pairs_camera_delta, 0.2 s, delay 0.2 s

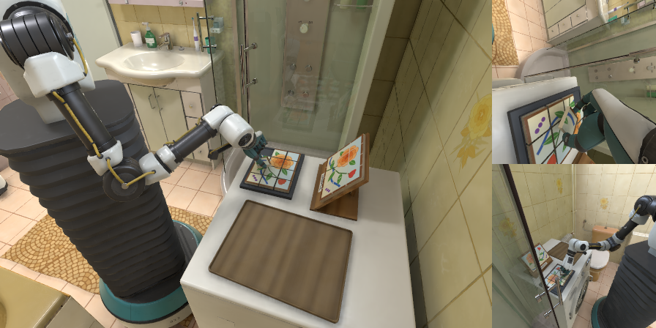R 53 -13 930, 55 64 54, -17 -55 82, 28, tips 15 17 124, 15 75 125, 6 45 62, -10 42 56, -22 42 51. Base. Camera 674, -4 -75 -66

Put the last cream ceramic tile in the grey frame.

position x=+13 y=-34 z=+44 rotation rx=-2.2 ry=-24.0 rz=-21.4 grip=-15 thumb thumb_x=+1 thumb_y=+15 thumb_z=-2 index index_x=+1 index_y=-14 index_z=-2 middle middle_x=+0 middle_y=-1 middle_z=+1 ring ring_x=+0 ring_y=+0 ring_z=+0 little little_x=+0 little_y=+0 little_z=+0 | base forward=+0 left=+0 turn_left=+0.0
